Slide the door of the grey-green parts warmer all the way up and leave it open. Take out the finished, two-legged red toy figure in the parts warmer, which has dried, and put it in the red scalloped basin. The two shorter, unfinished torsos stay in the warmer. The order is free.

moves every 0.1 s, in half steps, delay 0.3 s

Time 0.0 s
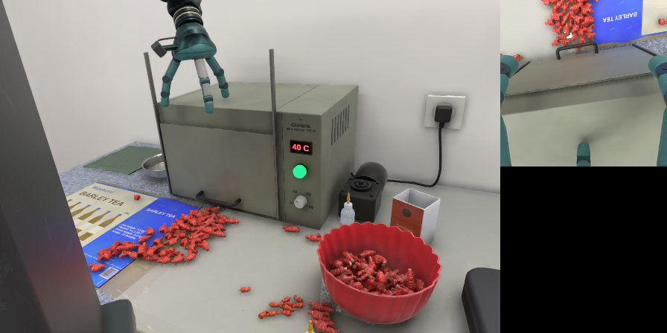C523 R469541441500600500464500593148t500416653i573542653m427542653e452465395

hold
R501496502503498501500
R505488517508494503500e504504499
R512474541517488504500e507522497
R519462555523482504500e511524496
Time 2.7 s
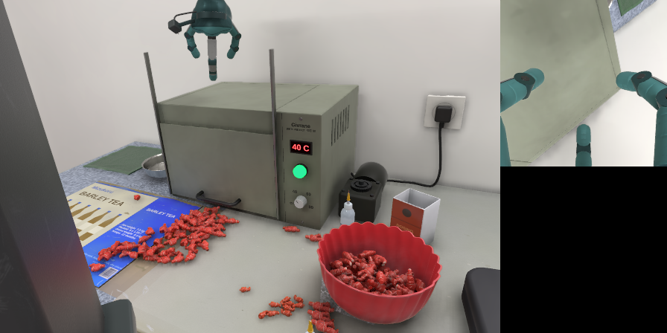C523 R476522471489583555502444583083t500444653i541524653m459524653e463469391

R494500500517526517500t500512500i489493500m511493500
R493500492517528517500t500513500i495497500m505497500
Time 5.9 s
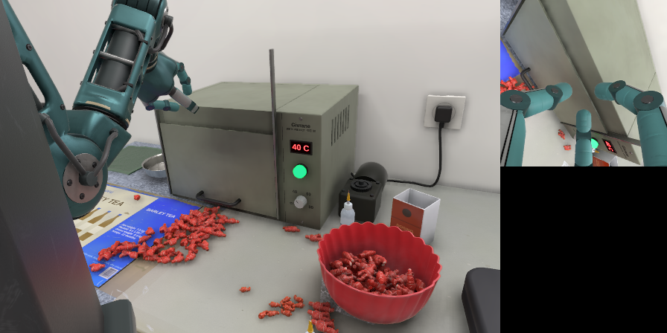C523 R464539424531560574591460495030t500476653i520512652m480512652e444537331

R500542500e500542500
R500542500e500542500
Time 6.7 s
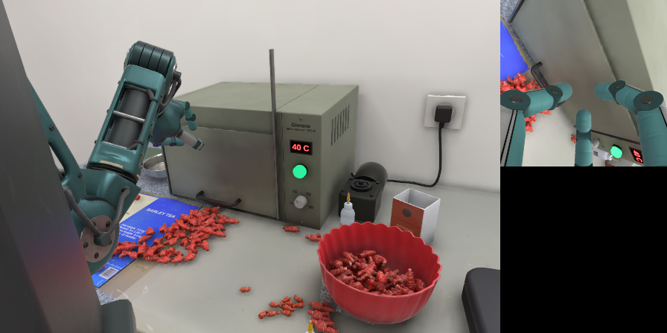C523 R464558424531560574591460495030t500476653i520512652m480512652e444555330

R500542500e500542500
R500540500e501542502
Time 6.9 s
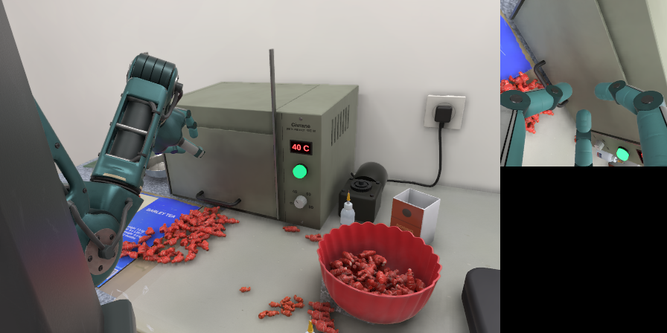C523 R464562424531560574591460495030t500476653i520512652m480512652e444559330

R500540500e500542500
R500542500e500542500
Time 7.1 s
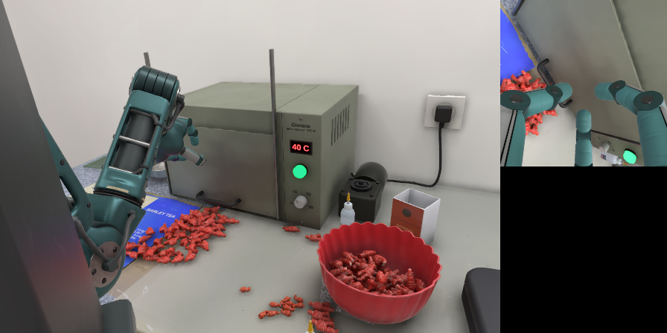C523 R464567424531560574591460495030t500476653i520512652m480512652e444564330

R500542500e500542500
R500540500e500542500
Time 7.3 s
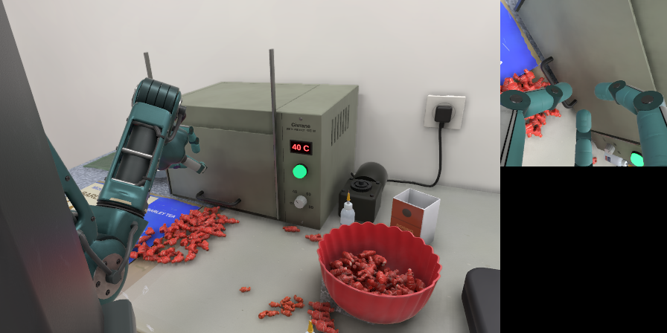C523 R464571424531560574591460495030t500476653i520512652m480512652e444568330

R500540500e500542500
R500540500e500542500
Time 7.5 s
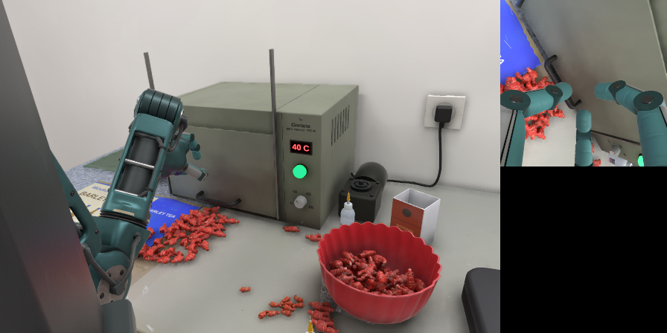C523 R464576424531560574591460495030t500476653i520512652m480512652e444573330

R500542500e500542500
R500542500e500542500
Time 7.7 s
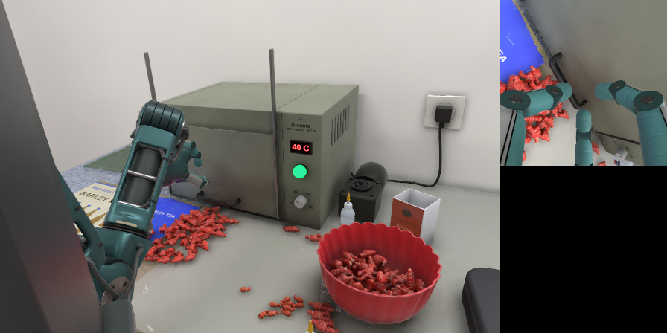C523 R464580424531560574591460495030t500476653i520512652m480512652e444577330

R500540500e501542502
R500532500e502542506
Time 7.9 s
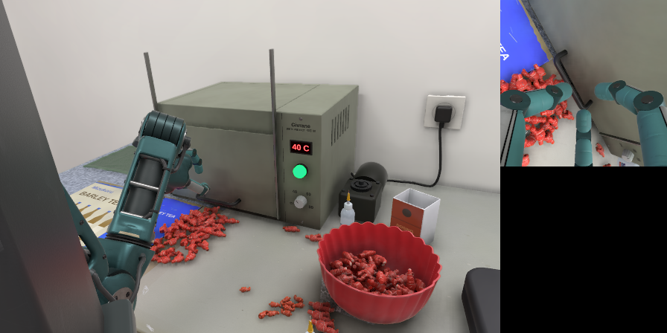C523 R464584424531560574591460495030t500476653i520512652m480512652e444581330

R500520500e503532507
R500510500
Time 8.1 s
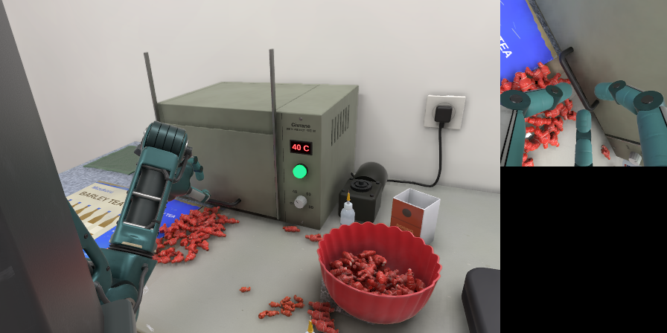C523 R464589424531560574591460495030t500476653i520512652m480512652e444586330

hold
hold
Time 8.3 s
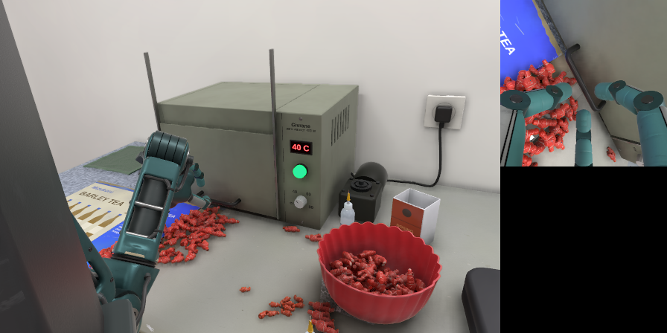C523 R464592424531560574591460495030t500476653i520512652m480512652e444590330

hold
R500504500
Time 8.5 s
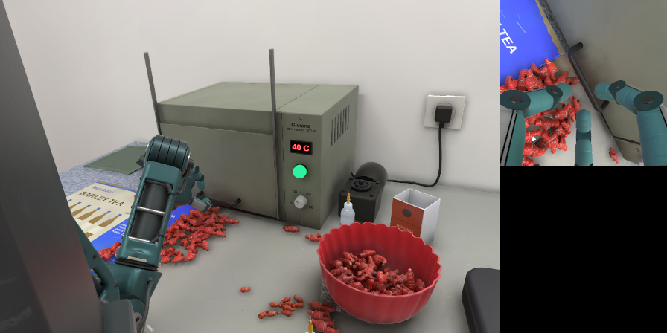C523 R464594424531560574591460495030t500476653i520512652m480512652e445592331

R512512504496506501500
R525522509495512504500
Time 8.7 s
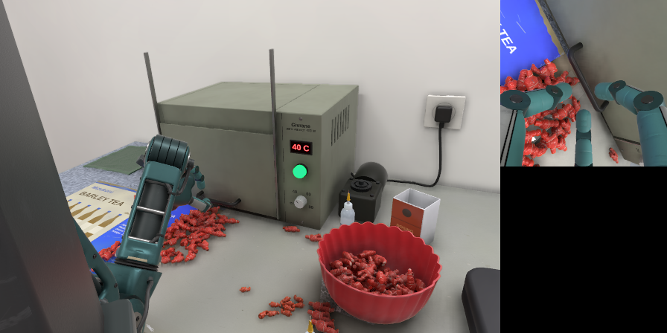C523 R464593424531560574591460495030t500476653i520512652m480512652e445592331

R534530516493514505500
R536534520493514503500
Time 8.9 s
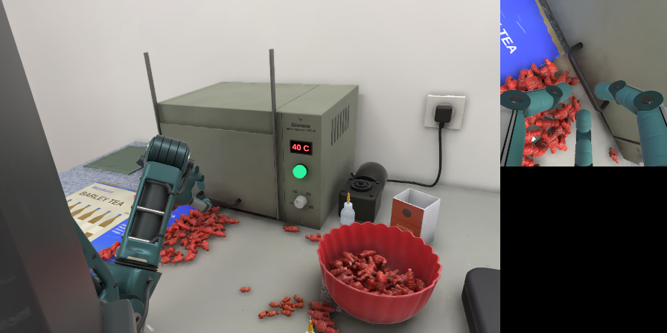C523 R464594424531560574591460495030t500476653i520512652m480512652e445592331

R530532522494510502500
R521528522496506501500
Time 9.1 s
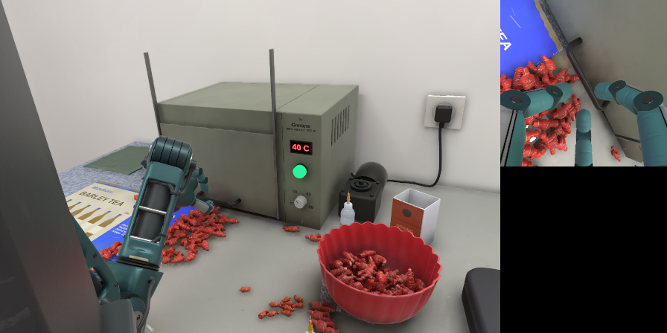C523 R466596424533562571592461492030t500476653i520512652m480512652e445592332

R514522520
R511518517t500503500i498499500m502499500
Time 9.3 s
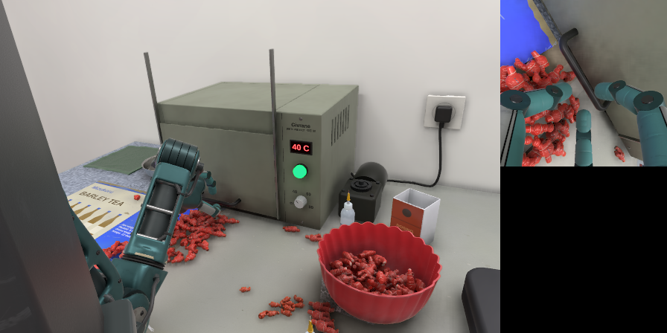C523 R470599427535564568592462488030t500476653i520512652m480512652e446591333

R507512512t500505500i496497500m504497500
R503506507t500505500
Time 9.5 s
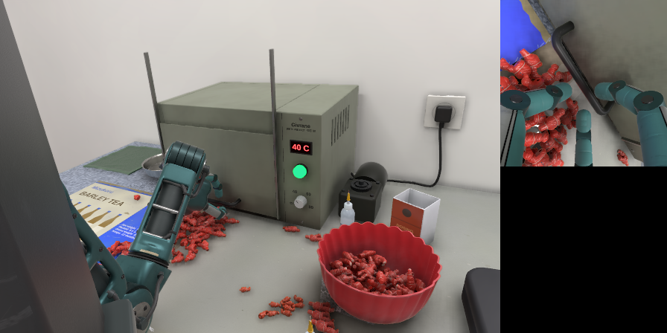C523 R473603429537566566592462487030t500476653i520512652m480512652e447591335

R501502504t500505500i495497500m505497500
R501500502502500499500t500505500i495497500m505497500
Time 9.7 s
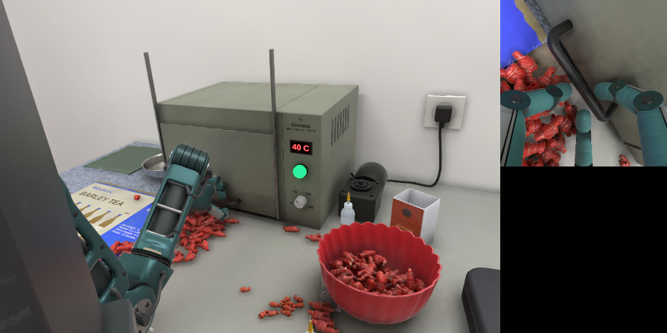C523 R474605431537566566592462486030t500477653i520511653m480512653e447590336

R501500502t500505500i495497500m505497500
R501500502502500499500t500505500i495497500m505497500
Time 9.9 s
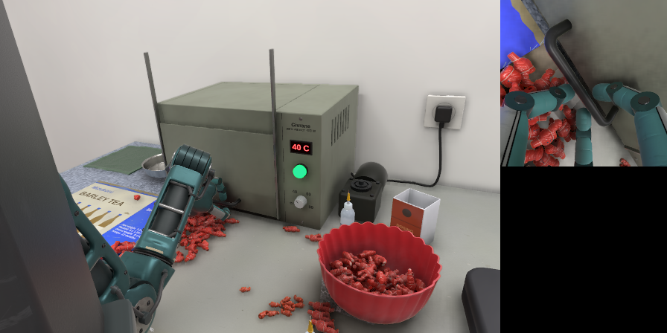C523 R474605432537566566592462486023t500480653i517510653m483510653e447590336

R501500504504500499500t500505500i495497500m505497500
R503496503505500496500t500505500i495497500m505497500
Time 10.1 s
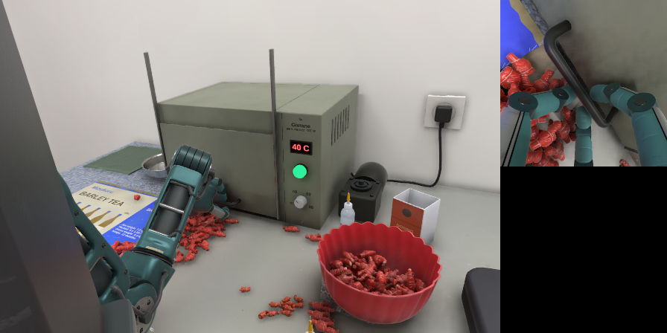C523 R474605432537565566592462486017t500483653i514508653m486508653e447590336

R503488501507500495500t500505500i495497500m505497500
R500476500510500494500t500506499i495497499m505497499
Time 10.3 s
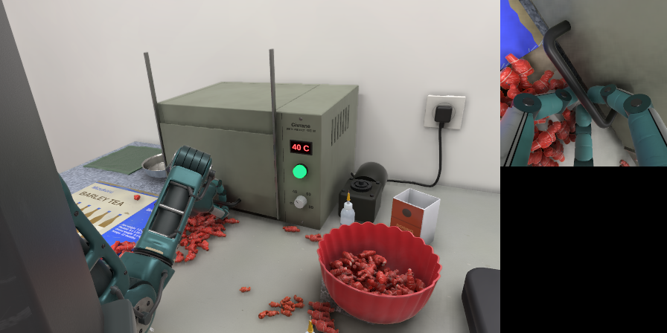C523 R475605432537565567591462486010t500487653i512507653m488507653e447590336

R501456502516500492500t500508496i492495495m509495495
R501436502520500490500t500520487i477487482m524486481
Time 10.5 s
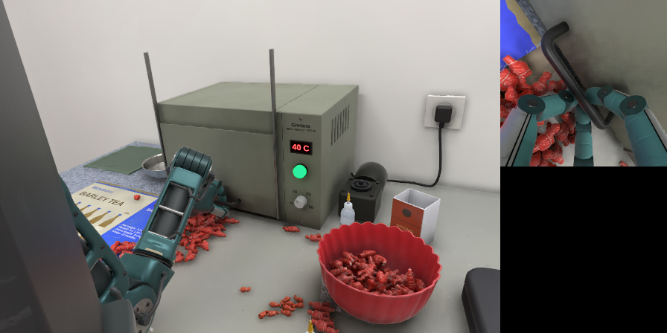C523 R475605432538563568591461485004t500489653i509505653m491505653e447590336

R501420502518500491500t500530478i466480467m535480466
R500408500516500492500t500532476i463479462m536479462
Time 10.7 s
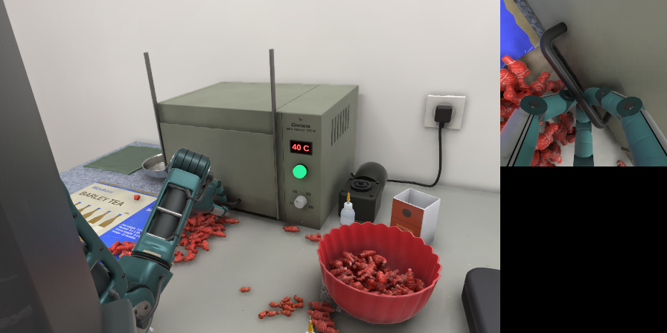C523 R475604432539561569590460485003t500489654i508504654m492505654e447591334

R499404498516500492500t500530477m535480464
R499408496516500492500i465480464
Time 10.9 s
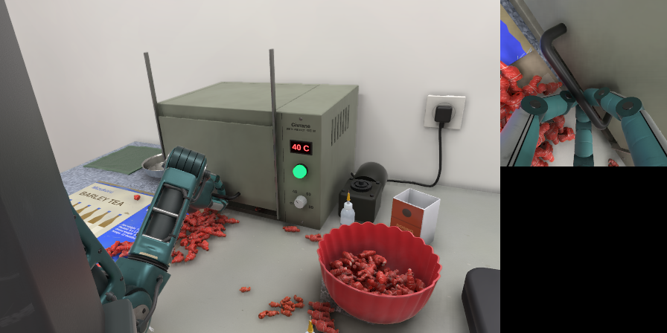C523 R475598433541555573589458482000t500491653i506504653m494503652e446591333

R499414496515500494500t500529478
R499420496513500495500
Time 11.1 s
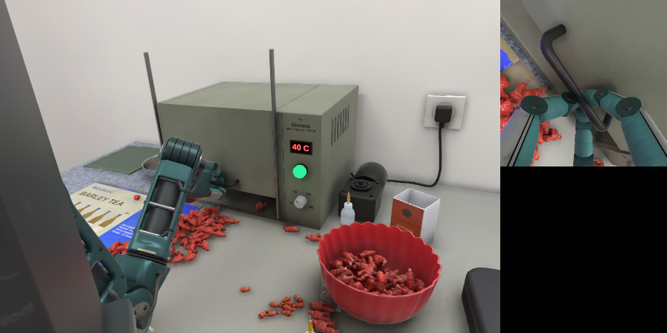C523 R475589433542550576588456480000t500493651i505503651m496503651e447591335

R501436497511502496500
R501452497507502495500
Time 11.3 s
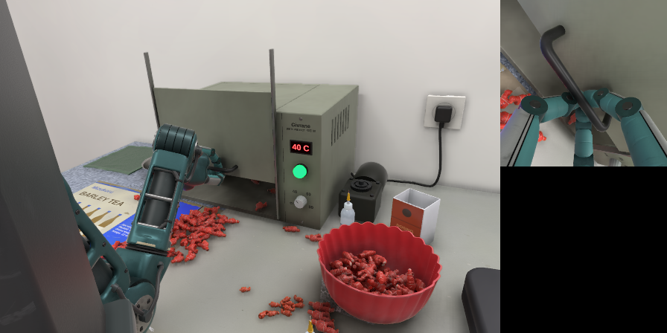C523 R475580433544544578586455477000t500493651i505503651m496503651e447590337

R499464496505500496500
R499470496
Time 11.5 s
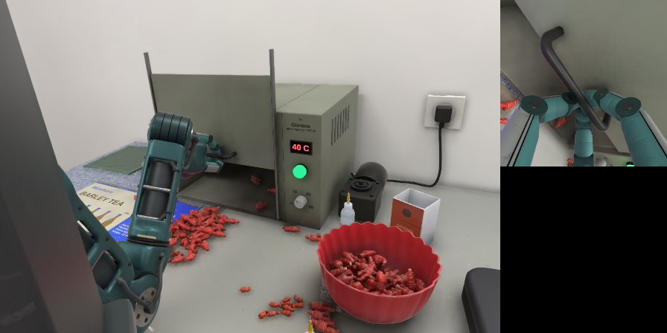C523 R475572433544540580585454476000t500493651i505503651m496503651e448589340

R499474496504500500500
R499476496
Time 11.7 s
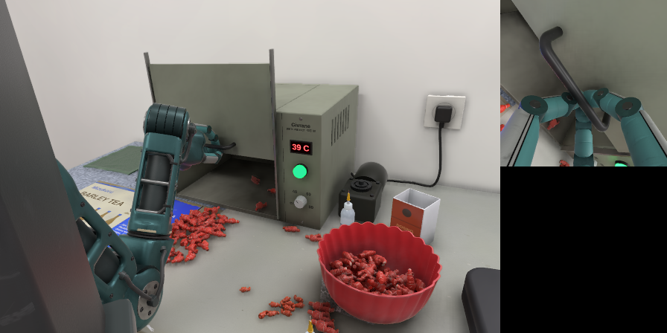C523 R475567433546537581584453474000t500493651i505503651m496503651e449588342

R499482496
R499490496502500499500
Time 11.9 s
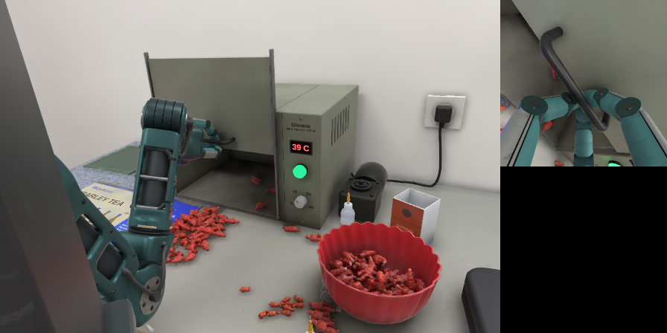C523 R475565433546536582584453474000t500493651i505503651m496503651e449588343

hold
hold
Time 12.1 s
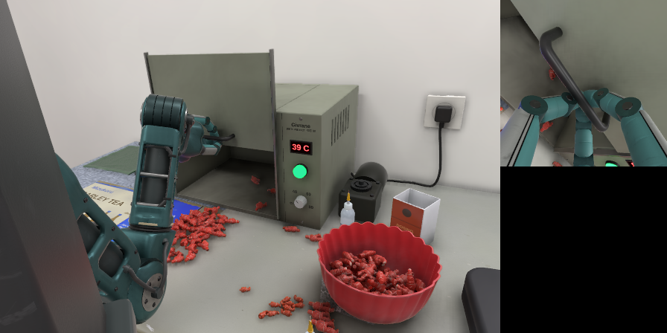C523 R475563433546535582584453473000t500493651i505503651m496503651e450587344

R499496496i466480465m534480466
R498500494t500519486i476486477m524486478
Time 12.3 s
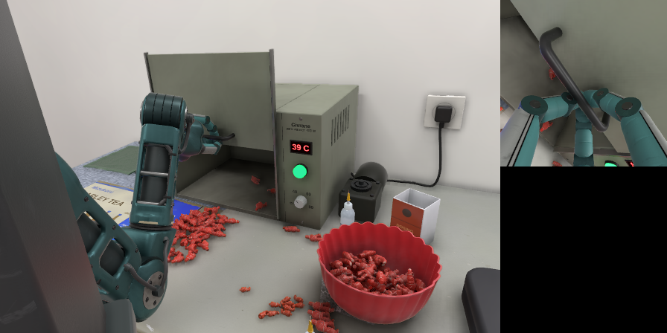C523 R475563433546535582584453473000t500493651i505503651m496503651e450587344

Rt500498497i498499494m502499495
R497498493t500483501i516509501m484509501
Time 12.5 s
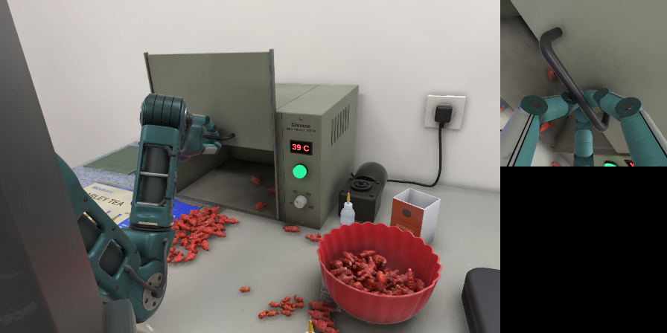C523 R475563433546535582584453473000t500493651i505503651m496503651e450587344

R496496489t500481502i517510502m482510502
R493498488t500483503i516509503m484509503
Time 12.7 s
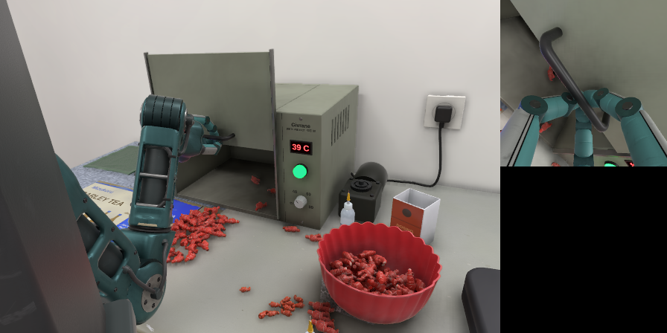C523 R475563433546534582584453473000t500493651i505503651m495503651e450587343

R494502490t500492501i507504501m489506501
R494502490t500499500m496502500
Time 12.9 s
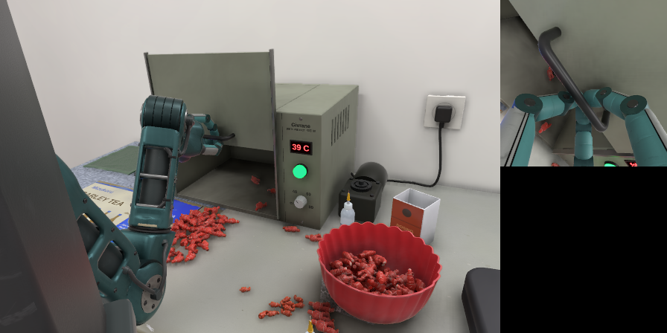C523 R475562433546533582584453472004t500487650i508505650m492505650e450587343

R489500478503500497500t500502500m500500501
R483500468509500496500m502499500
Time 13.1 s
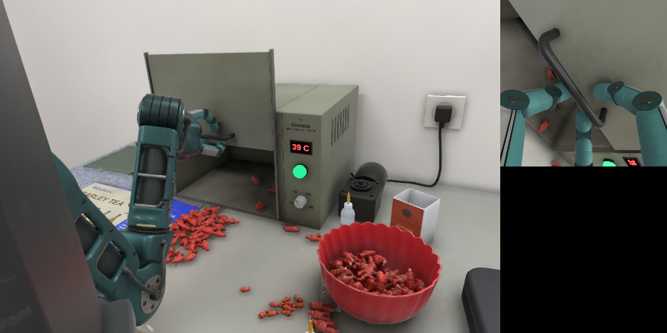C523 R475561432546533582584453472032t500474652i520512652m480512652e449587343

R480508465516502502500
R484518470517502510500
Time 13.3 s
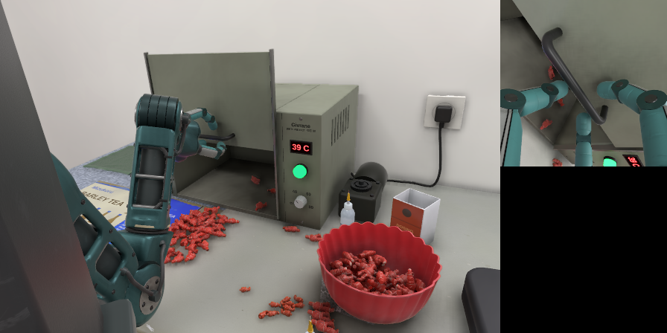C523 R474561431546534582584453472039t500472653i523513652m475514652e449588343

R489530478519502521500
R495536487520504529500
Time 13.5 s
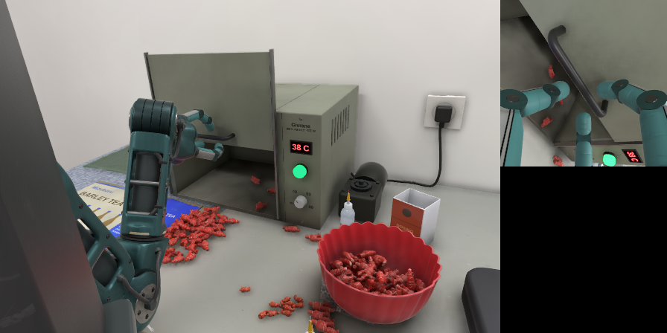C523 R472561428546530583583453471037t500473653i523513652m476514653e447589339

R496538491518504534500
R497534493516504535500
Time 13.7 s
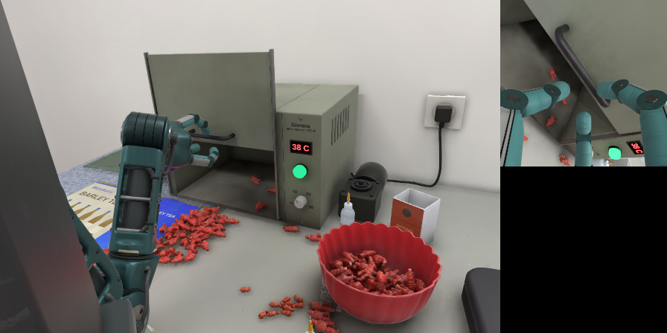C523 R470563425546527585584457468036t500474653i523513652m477513652e445592332

R497528493516504535500
R497524493514504535500
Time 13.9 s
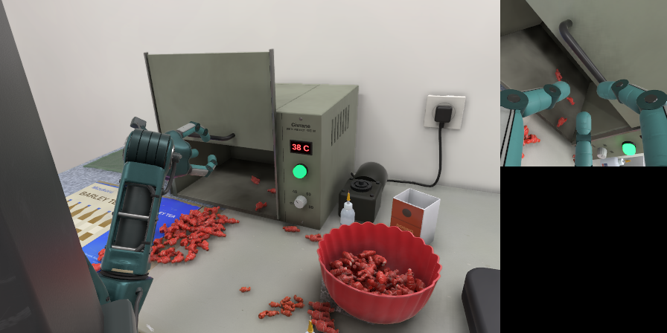C523 R470566423544525586588469464036t500474653i523513652m477513652e443593324

R500520494511504534500
R498520494510504535500
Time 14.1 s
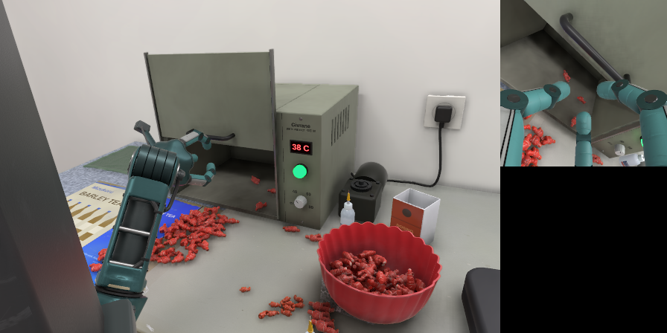C523 R469570422543526587590482461036t500474653i523513652m477513652e441594319

R498520494510506537500
R497522493512506536500
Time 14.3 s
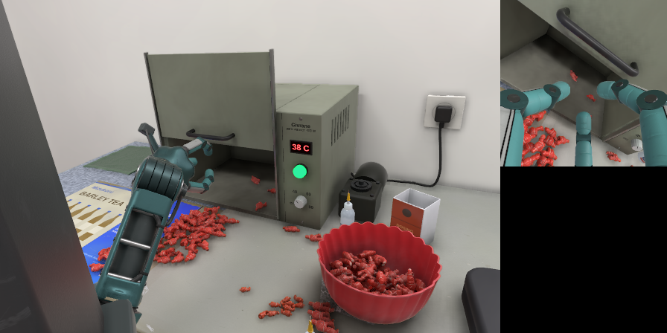C523 R469572422541526588591496459036t500474653i523513652m477513652e439594315

R497520493511504534500
R497520493512504536500
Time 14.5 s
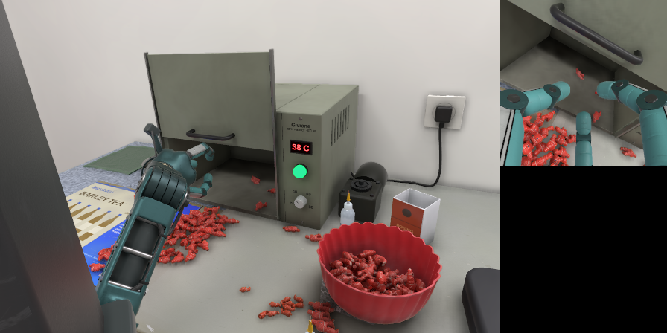C523 R469575421538528588590509458036t500474653i523513652m477513652e438594312

R498520494512504536500
R498520494511504534500
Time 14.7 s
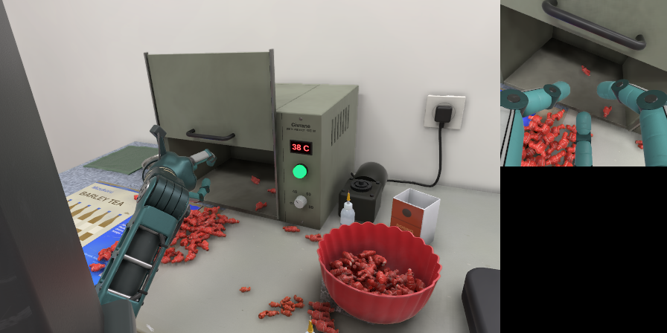C523 R468577420536530588587523456036t500474653i523513652m477513652e436594309

R498518494510504530500
R500516496508504525500
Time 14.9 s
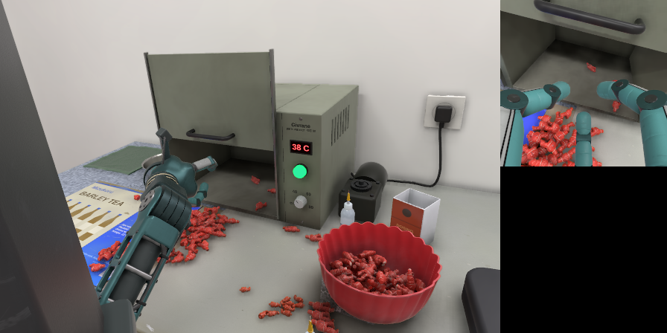C523 R468579420534530589583536457036t500474653i523513652m477513652e435594307

R501510497505502519500
R499506498505502513500
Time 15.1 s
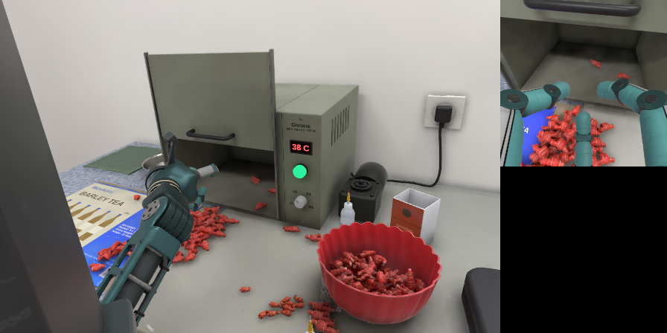C523 R468581419531531590577548457036t500474653i523513652m477513652e434594305

R499504498
hold
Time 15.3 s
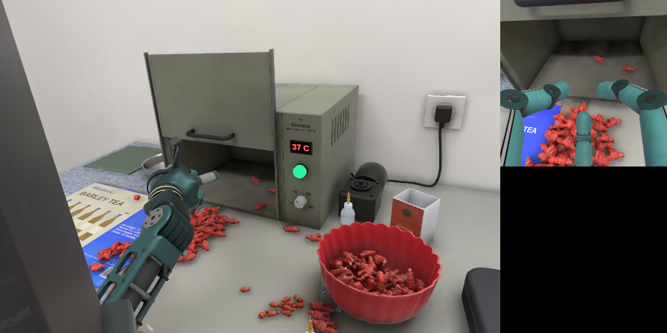C523 R468583419529531590571556458036t500474653i523513652m477513652e433594303

hold
hold
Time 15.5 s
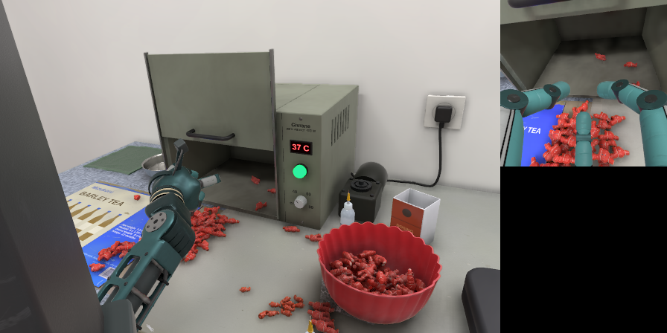C523 R468584418528531591568561458036t500474653i523513652m477513652e433594303

R506504510500504506500t500494500i505503500m495503500
R513510521503508512500t500491500i508505500m492505500
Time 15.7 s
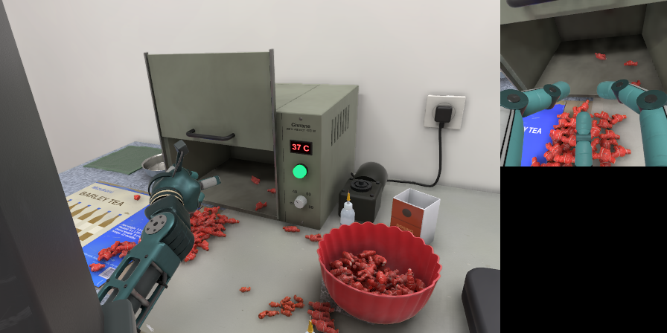C523 R468584418528531591567561458036t500474653i523513652m477513652e433593302

R517516532505512517500t500492500
R522520541504514522500
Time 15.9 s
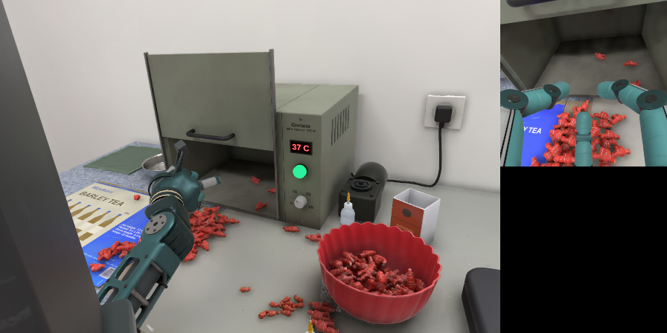C523 R468584418528531591567562458036t500473653i523513652m477513652e433593302

R525520546504518526500
R524522549505520528500
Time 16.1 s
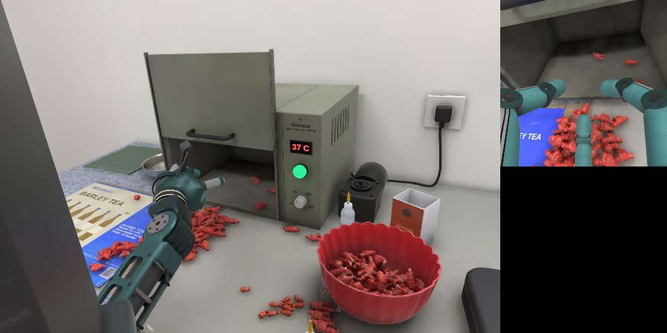C523 R469585421530531590562565457049t500467653i528516652m472516652e433594304

R521520548505520528500
R518518547505522528500
